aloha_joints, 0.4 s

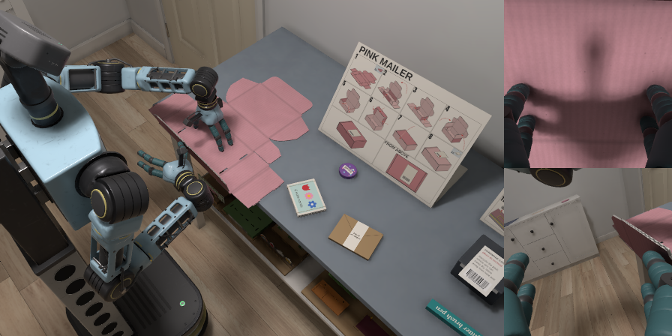R joints -27 -1 -10 123 73 -79 27, 290 34 861, 8 98 -18, 94 -14 -32, 112, tips 19 -66 131, 19 62 132, -19 66 131, -19 -66 131. L joints 53 14 -63 85 52 -100 -31, 473 33 815, 1 0 -100, -2 100 0, 112, tips 18 66 131, 19 -65 131, -19 -65 131, -19 65 131. Torso joints 665. Base. Camera -57 -857 1981, 37 48 -80, 76 -65 -4
[0.917, 0.247, -1.096, 1.482, 0.900, -1.745, -0.533, 1.00, 0.018, 0.066, 0.131, 0.019, -0.065, 0.131, -0.019, -0.065, 0.131, -0.019, 0.065, 0.131, -0.477, -0.018, -0.172, 2.140, 1.273, -1.374, 0.474, 1.00, 0.019, -0.066, 0.131, 0.019, 0.062, 0.132, -0.019, 0.066, 0.131, -0.019, -0.066, 0.131, 0.665, 0.000, 0.000, 0.000]

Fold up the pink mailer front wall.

[0.910, 0.247, -1.101, 1.475, 0.896, -1.735, -0.535, 0.89, 0.019, 0.061, 0.133, 0.019, -0.060, 0.134, -0.019, -0.064, 0.131, -0.019, 0.062, 0.132, -0.264, -0.067, -0.140, 2.078, 1.253, -1.526, 1.007, 1.00, 0.019, -0.066, 0.131, 0.019, 0.071, 0.129, -0.019, 0.066, 0.131, -0.019, -0.066, 0.131, 0.665, 0.000, 0.000, 0.000]
